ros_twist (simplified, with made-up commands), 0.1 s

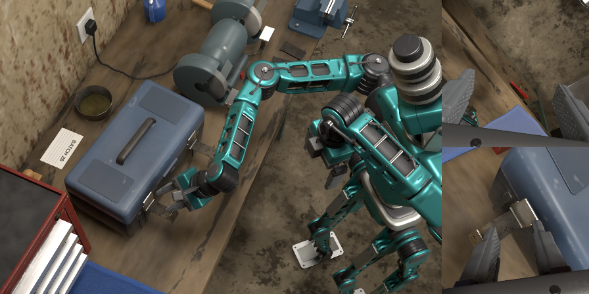R 664 -134 167, 60 -30 -75, 22 -83 51, 40. L 346 20 424, 0 0 -100, 0 100 0, 94. Camera 811 480 1531, -21 -45 -87, -93 36 4

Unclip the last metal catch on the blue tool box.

right_twist: {linear: {x: -0.033, y: 0.010, z: 0.102}, angular: {x: -0.56, y: -0.12, z: -0.07}}
right_gripper: {position: 0.040}
left_twist: {linear: {x: 0.000, y: 0.000, z: 0.000}, angular: {x: 0.00, y: 0.00, z: 0.00}}
left_gripper: {position: 0.094}
